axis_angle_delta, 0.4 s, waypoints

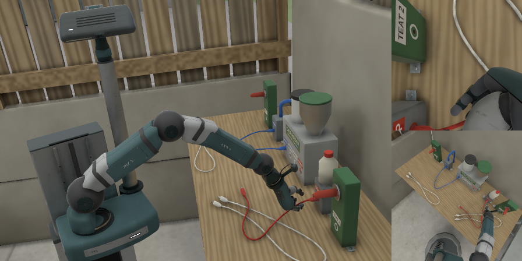R 236 708 897, -17 87 -47, 43 -37 -83, 13, tips 15 27 124, 15 67 125, 7 43 73. Base. Camera 1192 -109 1780, -83 37 -42, 45 88 -11

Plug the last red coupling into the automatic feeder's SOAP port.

position: -1.3 -1.7 3.3; rotation: 0.10 -0.45 0.89 2.8; thumb: 0.0 0.0 0.0; index: 0.0 0.0 0.0; middle: 0.0 0.0 0.0
base: 0.0 0.0 0.0
